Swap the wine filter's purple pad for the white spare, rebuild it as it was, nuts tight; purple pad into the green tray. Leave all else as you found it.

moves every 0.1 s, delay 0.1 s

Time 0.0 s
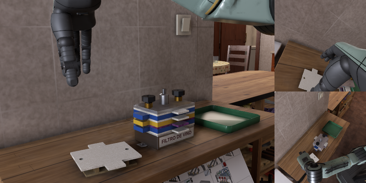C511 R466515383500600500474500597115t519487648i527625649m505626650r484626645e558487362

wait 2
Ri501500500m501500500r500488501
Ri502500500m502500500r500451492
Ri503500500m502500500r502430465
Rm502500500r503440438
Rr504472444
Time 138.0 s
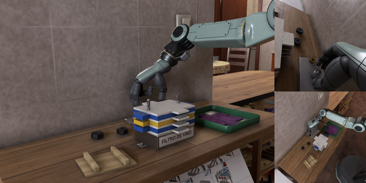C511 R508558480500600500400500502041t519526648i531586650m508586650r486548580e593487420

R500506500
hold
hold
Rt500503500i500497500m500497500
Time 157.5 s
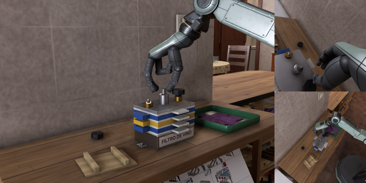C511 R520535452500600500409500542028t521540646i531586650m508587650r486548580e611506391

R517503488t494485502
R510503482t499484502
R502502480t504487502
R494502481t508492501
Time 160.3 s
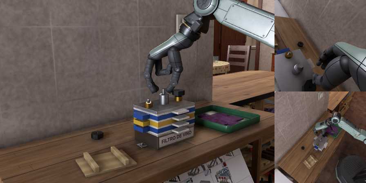C511 R519536452500600500409500542028t524539646i531586650m508587650r486548580e610506391

R519503487t493486502
R518502479t499483503
R515501477499496500500t504483502
R508501485499484500500t508488502
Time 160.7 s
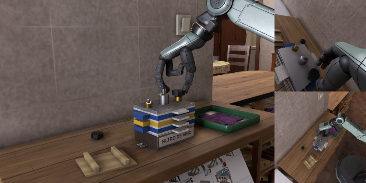C511 R527536447500600500409500540041t512527648i531586650m508587650r486548580e616508386

R503501496500474499500t505499500
R500501502500469499500t504504500
R500500502499472500500t502506500
R500499501499485500500
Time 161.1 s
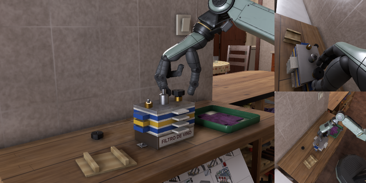C511 R527536444500600500400500498043t519524649i531586650m508587650r486548580e615507391

hold
hold
R501500500500500500500
hold
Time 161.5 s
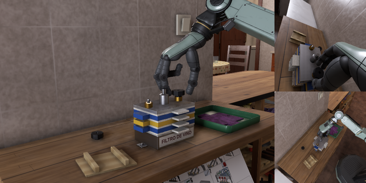C511 R528536444500600500400500494041t519526649i531586650m508587650r486548580e614506392

hold
R500500499500497500500t500502500i500498500m500498500
R500500499500495500500t500505500i500495500m500495500
hold
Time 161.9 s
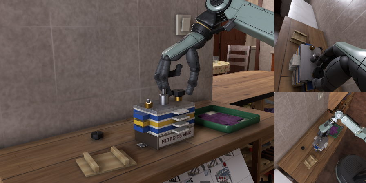C511 R528536444500600500401500490038t519528649i531584650m508585650r486548580e614506393

Rt500505500i500495500m500495500
Rt500505500i500495500m500495500
Rt500505500i500495500m500495500
Rt501506498i499497499m500497499
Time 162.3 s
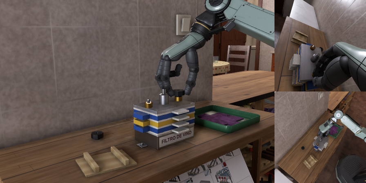C511 R528536444500600500401500490029t519532649i531580650m508580650r486548580e613506393

R500500500500503500500t502520494i498491497m499491496r500501497
R500500500500516500500t504533487i497485494m499485493r500500496
R500500499500530500500t504537486i498483494m499484493
R500499499500535500500i498482494m499484494r500500497
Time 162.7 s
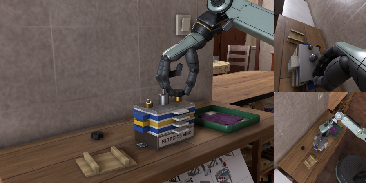C511 R528536444500600500401500513025t518534648i531579649m508578649r486548576e616508389

R500499500500534500500r500500497
R500499500501533500500t508535486r500500497
R500499500501533500500r500501497
R500499500500533500500t510535486m500484493r500501497
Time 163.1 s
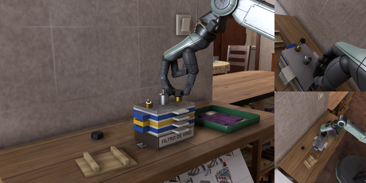C511 R528536444500600500420500560024t516535648i532578649m507578649r486549573e619509382

R499499500500533500500
R499499500500534499500r500501497
R500499500500534499500
R500499500500535500500
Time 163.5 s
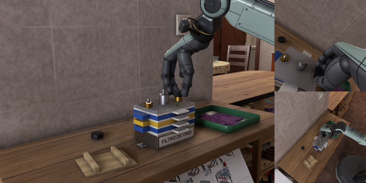C511 R527536444500600500460500591024t515535648i532578649m508579649r486550569e615509380

R500499500500537500500t512535486i496482494m499483493r500501498
R500499500500539499500
R500499501500541499500
R500499501500536500500
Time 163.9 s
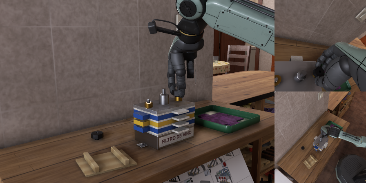C511 R527537444500600500509500600023t514536648i532578649m507579649r486551567e607506381

R500499500500520500500t515535486r500501500
hold
hold
Rt518535486
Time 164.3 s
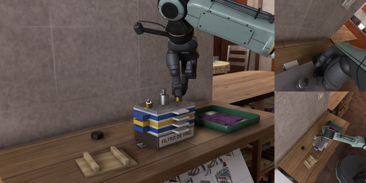C511 R527537444500600501533500594023t513536647i532577649m507579649r486552567e599503383

hold
Rt511522494i497489497m500489496
Rt501504499i499498499m500498499
Rt499500500i500501500m500501500
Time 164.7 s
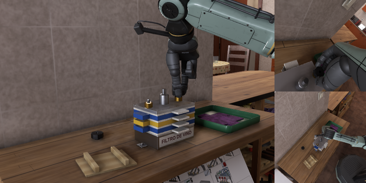C511 R527536444500600500532500595024t514535648i532578649m508579649r486552567e599503383

Rt500500499
Rt501500500m500501500
R500499500t501500500i500501500
R500496500t501497500i500504500m500504500
R501488500500501500500t504491500i499509500m500508500r500498505
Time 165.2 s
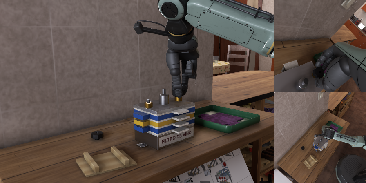C511 R527536444500600500533500594029t512533648i532580649m508581650r486552567e598503384

R500480500t506489500i499509500r500499506
R499474500t505494501i499505500m500504500r500499506
R496473499499497499500i499500500m501500500r500499506
R487477499499491499500r500499505
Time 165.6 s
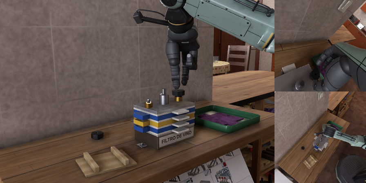C511 R527528444499600500534500594046t518523648i531589649m508589650r486551573e596502385

R478485498500486500500t501501500r500498505
R472495497500484500500
R471503496500482500500
R471506497500482501500
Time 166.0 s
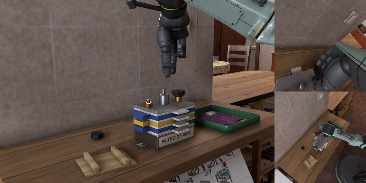C511 R518522443501600500516500599044t519524649i531587649m509588650r486548579e591499386

R472508497500482501500
R472510497500482501500
R471512497500482501500
R471514497500482501500
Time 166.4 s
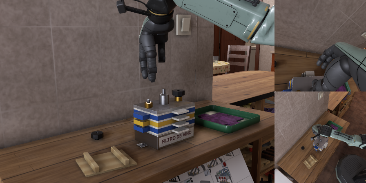C511 R506525443501600500488500599044t519524648i531587649m509588650r486548579e589498386

R471517496500482501500
R472521496500482501500
R472523497500482501500
R471525497500481502500
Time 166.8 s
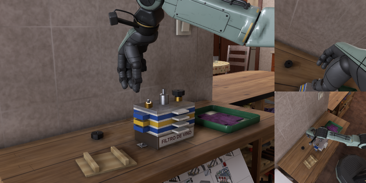C511 R493532441501600500461501592044t519524648i531587649m509588650r486548579e586497387

R471528497500481502500
R472531497500482501500
R472531498500483501500
R473532497500483501500
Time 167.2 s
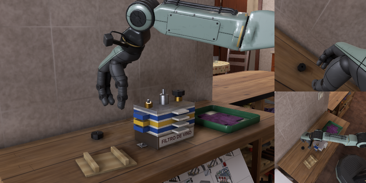C511 R480544441501600500437501577044t519524648i531587649m509588650r486548579e582493390

R476530497500484502500
R482524498499488502500
R488515499499493501500
R495507500500497501500
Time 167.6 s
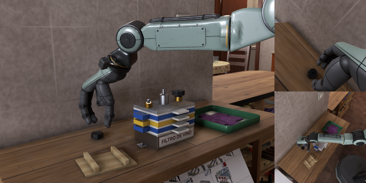C511 R469557440501600500421501561044t519524648i531587649m509588650r486548579e575487394

hold
hold
hold
R500501500500504500500t500502500i500499500m500498500
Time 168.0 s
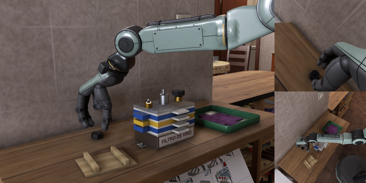C511 R468558440500600500419500559044t519524648i531587649m509588650r486548579e573486394

R500502500500509500500t500504499
R500502500500512500500t500501500i500500501m500499500
R501501499500514500500t500503500i500499500m500499500
R501501499500515500500t501508499i500496499m499496499r500501497
